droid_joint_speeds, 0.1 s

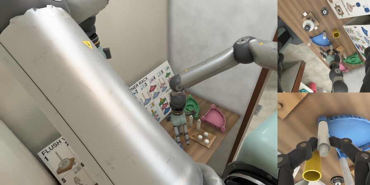R joints 78 21 -112 78 -61 -4 -11, 532 -121 103, -3 2 -100, -94 35 3, 13, tips 0 -16 144, 23 85 142, 0 14 145, -23 85 142. L joints 136 16 -134 80 -71 48 -63, 597 174 537, -1 0 -100, 88 -47 -1, 126, tips 0 76 145, 23 -74 147, 0 -74 147, -23 -74 147. Torso joints 917. Base. Camera 80 309 916, 68 -36 -64, -55 -83 -12

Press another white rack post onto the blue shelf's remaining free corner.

[-0.05, -0.05, -0.02, -0.15, 0.05, 0.03, -0.07, 1.00, 0.000, 0.029, -0.012, 0.000, -0.018, 0.017, 0.000, -0.022, -0.013, 0.000, -0.018, 0.017, -0.02, -0.02, -0.02, -0.05, 0.00, 0.02, -0.03, 0.00, 0.000, 0.000, 0.000, 0.000, 0.000, 0.000, 0.000, 0.000, 0.000, 0.000, 0.000, 0.000, -0.002, 0.000, 0.000, 0.00]
